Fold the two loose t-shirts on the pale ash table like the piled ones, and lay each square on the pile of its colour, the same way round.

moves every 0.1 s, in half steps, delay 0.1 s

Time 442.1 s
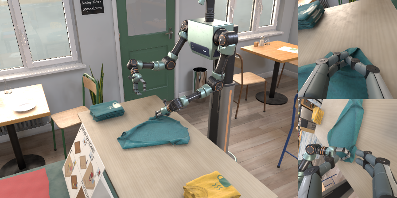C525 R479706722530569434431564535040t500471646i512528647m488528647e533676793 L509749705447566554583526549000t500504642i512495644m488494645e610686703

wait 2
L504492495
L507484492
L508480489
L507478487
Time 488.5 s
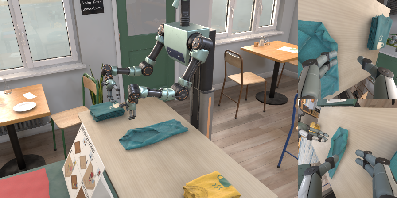C525 R428706692530569434431564535040t500471646i512528647m488528647e484676763 L456712648479586546464450579050t500534646i512467647m488467647e540678655

B532503499
B520502500
B509501500
hold
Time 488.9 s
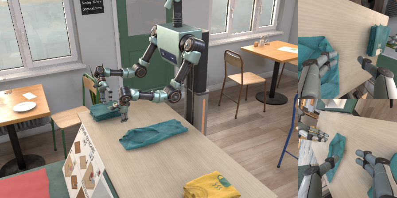C525 R420706687530569434431564535040t500471646i512528647m488528647e476676758 L447712643480586546464450579050t500534646i512467647m488467647e531679650

hold
hold
hold
hold
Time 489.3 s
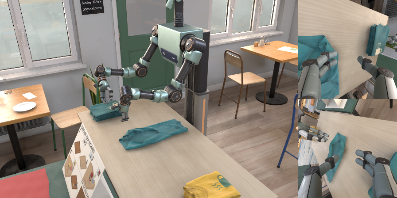C525 R421706688530569434431563535040t500471646i512528647m488528647e476676758 L448712644479586546464450579050t500534646i512467647m488467647e531678650

hold
hold
hold
hold
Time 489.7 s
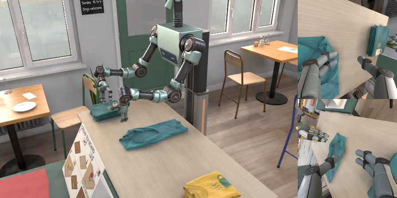C525 R420706687530569434431564535040t500471646i512528647m488528647e476676758 L448712644479586546464450579050t500534646i512467647m488467647e531678650

hold
L505504502496510505500t500499500i500501500m500501500
L510508502491520509500m500501500
L511510503490522512500t500496499i500503499m500503499
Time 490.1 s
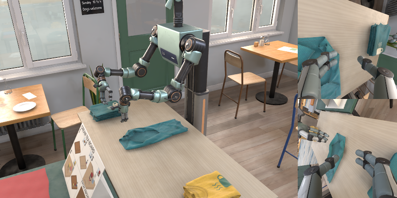C525 R420706687530569434431564535040t500471646i512528647m488528647e476676758 L449713644480587545471451582049t500533646i512467647m488467647e532679650

L511510503489518510500t500499500i500502500m500502500
L511508503491518509500t500496500i500503500m500503500
L508506503491518509500t500499500
L508508503491518509500t500497500i500503500m500502500
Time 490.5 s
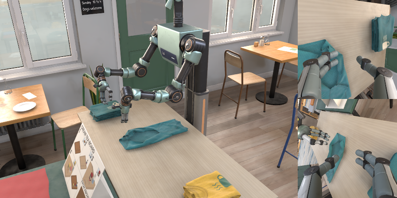C525 R420706687530569434431564535040t500471646i512528647m488528647e476676758 L450715644479589542486455588043t500530645i512470647m488470646e533680652

L508510503491520509500t500501500i500501500
L510510502489520510500t500501500
L510510502490520512500t500500501m500499500
L511510503490522512500t500496500i500503500m500502500
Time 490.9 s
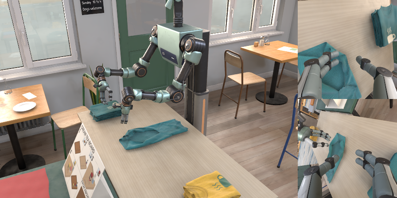C525 R420706687530569434431564535040t500471646i512528647m488528647e476676758 L452718645478590539502461592042t500531645i512471647m488471646e536681655

L513512502489522510500t500498500i500501500m500501500
L510512502488522511500t500496499i500504500m500503500
L510512502489524513500t500499500i500501500
L510510502489524513500t500497500i500502500
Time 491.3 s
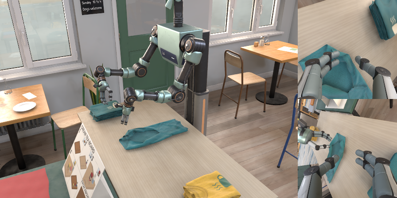C525 R420706687530569434431564535040t500471646i512528647m488528647e476676758 L453720645477591535520469593036t500527645i512474647m488473646e538682657

L511512503489524513500t500500501i500499500
L509512504489524513500t500501500i500499500
L508512503489524513500t500499500i500501500
L508514503489522510500t500499500i500501500m500501500
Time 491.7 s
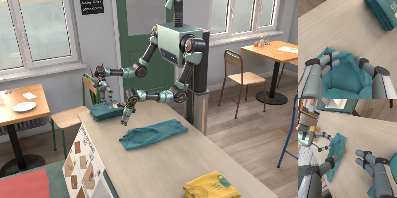C525 R420706687530569434431564535040t500471646i512528647m488528647e476676758 L455723645475591532539479590036t500527646i512474647m488474646e541684659

L507514501491520509500t500499500
L507514501489520510500
L509514500489520510500
L507520501490522512500
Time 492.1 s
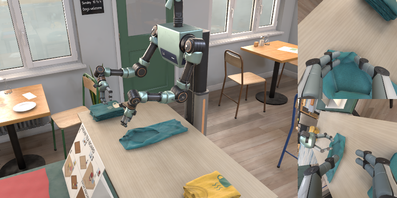C525 R420706687530569434431564535040t500471646i512528647m488528647e476676758 L456727645473592529553489584034t500526646i512475647m488474646e544685661

L507524501489524513500
L507528501489524513500
L505526502489524513500
L504526500489522510500
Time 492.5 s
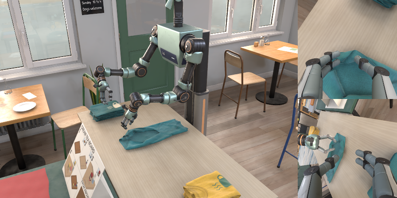C525 R420706687530569434431564535040t500471646i512528647m488528647e476676758 L457732645469591527567500574034t500526646i512475647m488475646e547685663

L504522500489520510500
L504520500491518509500
L504516500493514508500
L503508501
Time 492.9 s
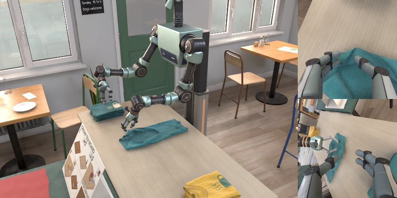C525 R420706687530569434431564535040t500471646i512528647m488528647e476676758 L457737645467591526576509565034t500526646i512475647m488475646e549686663

hold
hold
L500504500500502500500t500499500
L501510502m500499500
L499516503498502501500t500496499i500503500m500502500
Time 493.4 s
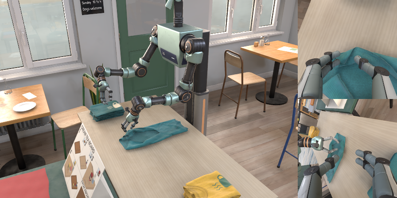C525 R420706687530569434431564535040t500471646i512528647m488528647e476676758 L457738645467591526577510564034t500526646i512475647m488475646e549686663

L499518503t500499500i500502500
L499518503500502500500t500497499i500502499
L498518501501502502500t500501500i500501500
L498516501
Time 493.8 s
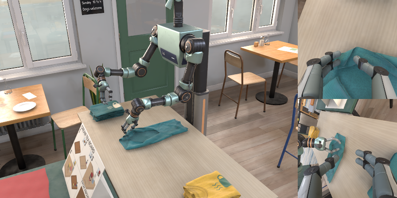C525 R420706687530569434431564535040t500471646i512528647m488528647e476676758 L457742646467591526578511562029t500523645i512477646m488476646e549686663

L501514502498502501500
L501512502
L502512504
L501508502
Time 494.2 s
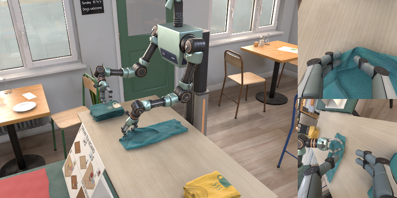C525 R420706687530569434431564535040t500471646i512528647m488528647e476676758 L456746646467591526578511561030t500524645i512477646m488476646e549686663

L501504502t500499500i500501500m500502500
L500500500t500495499i500504499m500503499
L499498498t500488497i500509498m500508498
L499498498499500503500t500481493i500515495m500514496
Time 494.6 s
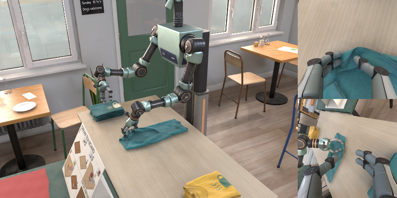C525 R420706687530569434431564535040t500471646i512528647m488528647e476676758 L456747646467591526578511561026t500521645i512479646m488478646e548686663

Lt500480491i500517494m500516495
L500498500t500486494i500513496m500513496
L499498498498498501500t500495499i500506499m500507499
L499498498t500501503i500501501m500501501
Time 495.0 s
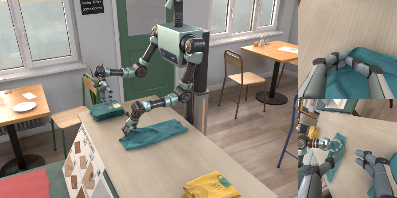C525 R420706687530569434431564535040t500471646i512528647m488528647e476676758 L456747646466590525578512561000t500502637i512495641m488493641e548686663

L499498498499498503500t500503504i500499502m500499502
Lt500504504i500498502m500498502
L501498497499500503500t500504503
L499496498t500503502i500499501m500499501
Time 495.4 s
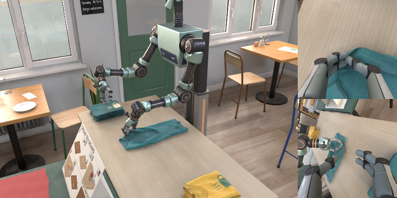C525 R420706687530569434431564535040t500471646i512528647m488528647e476676758 L455747645464590524577514562000t500505642i512493644m488492644e549686663

L499498498498500501500i500500501m500500501
L500498500498498501500
L500498500t500498500i500502500m500502500
L499496498499500503500t500493497i500506498m500506498
